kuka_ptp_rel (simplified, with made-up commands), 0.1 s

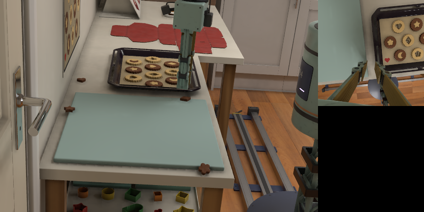R joints -17 39 135 -10 6 41, 544 152 867, 1 -2 -100, -24 -97 2, 32. Torso joints 160. Camera 685 1638 1399, -4 -92 -39, -100 2 7

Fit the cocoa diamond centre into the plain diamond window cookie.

PTP_REL {A1 -0.97, A2 0.41, A3 -0.24, A4 -0.43, A5 -0.07, A6 2.17}
